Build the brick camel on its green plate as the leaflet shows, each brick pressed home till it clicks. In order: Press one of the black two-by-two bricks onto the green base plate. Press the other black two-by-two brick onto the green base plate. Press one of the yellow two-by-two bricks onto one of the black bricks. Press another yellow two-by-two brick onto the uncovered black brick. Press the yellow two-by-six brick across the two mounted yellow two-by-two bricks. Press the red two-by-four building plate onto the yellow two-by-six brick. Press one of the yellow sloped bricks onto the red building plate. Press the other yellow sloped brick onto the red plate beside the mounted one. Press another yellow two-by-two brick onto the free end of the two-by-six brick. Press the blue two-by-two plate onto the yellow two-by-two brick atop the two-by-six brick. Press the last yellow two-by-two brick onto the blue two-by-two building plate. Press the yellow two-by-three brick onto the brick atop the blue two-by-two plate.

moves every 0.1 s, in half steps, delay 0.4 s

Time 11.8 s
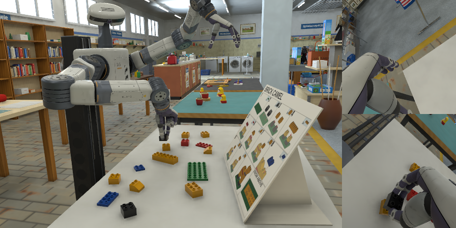C512 R486577516500600500529500596026t515527624i524567625m506567625r490542556l478542551e407523464 L555491564500600500403500526096t515512623i521394624m504394625r487393622l472396602e513478644

R529500451501540498500
R528500453500538500500
R528500453498538499500
R528500453498540499500
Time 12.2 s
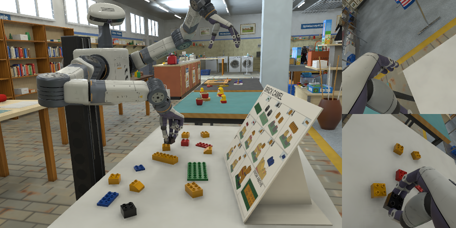C512 R492577506500600500555500584026t515527624i524567625m506567625r490542556l478542551e404522464 L555491564500600500403500526096t515512623i521394624m504394625r487393622l472396602e513478644

R529500451500540500500
R529500451500540500500
R528500453500540500500
R528500453498540499500
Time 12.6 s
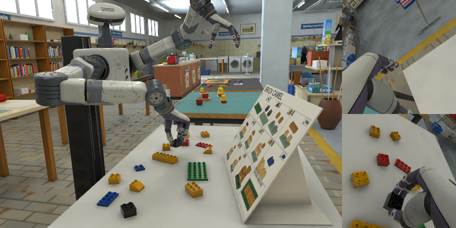C512 R498577496500600500576500565026t515527624i524567625m506567625r490542556l478542551e402521464 L555491564500600500403500526096t515512623i521394624m504394625r487393622l472396602e513478644

R528502453498538499500
R529502451498540499500e511498499
R529504451500540500500e511500499
R528506453500540500500e517500499
